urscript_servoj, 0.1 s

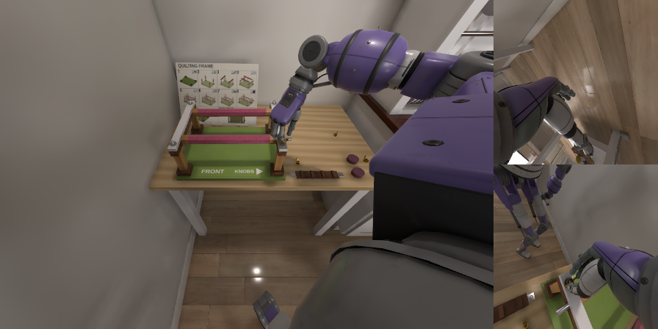R joints 86 87 -64 97 115 -82 -81, 380 -418 978, 0 -18 -98, 3 98 -18, 17, tips 15 31 124, 24 63 125, 6 63 125, -10 41 66. L joints 15 26 -95 32 97 -33 74, -196 246 483, -65 -65 -40, 31 -70 64, 96, tips 15 12 123, 21 -106 124, 4 -106 125, -13 -107 122. Torso joints 445. Base. Head -40 50. Camera 139 -50 1325, 49 -42 -76, -64 -76 0
servoj([1.4928, 1.5246, -1.1144, 1.6890, 2.0008, -1.4382, -1.4199]) # right
rq_move(210) # right
set_thumb([0.015, 0.031, 0.124]) # right
set_index([0.024, 0.063, 0.125]) # right
set_middle([0.006, 0.063, 0.125]) # right
set_ring([-0.010, 0.041, 0.066]) # right
servoj([0.2643, 0.4536, -1.6650, 0.5504, 1.6956, -0.5732, 1.2920]) # left
rq_move(0) # left
set_thumb([0.015, 0.012, 0.123]) # left
set_index([0.021, -0.106, 0.124]) # left
set_middle([0.004, -0.106, 0.125]) # left
set_ring([-0.013, -0.107, 0.122]) # left
set_torso([0.445])
set_base([0.000, 0.000, 0.0000])
set_head([-0.7001, 0.8680])

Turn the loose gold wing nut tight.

servoj([1.5085, 1.3989, -1.0785, 1.6031, 1.9302, -1.7228, -1.8578]) # right
rq_move(211) # right
set_thumb([0.016, 0.031, 0.124]) # right
set_index([0.023, 0.062, 0.126]) # right
servoj([0.2638, 0.4531, -1.6645, 0.5493, 1.6960, -0.5726, 1.2910]) # left
set_base([0.000, 0.000, -0.0001])
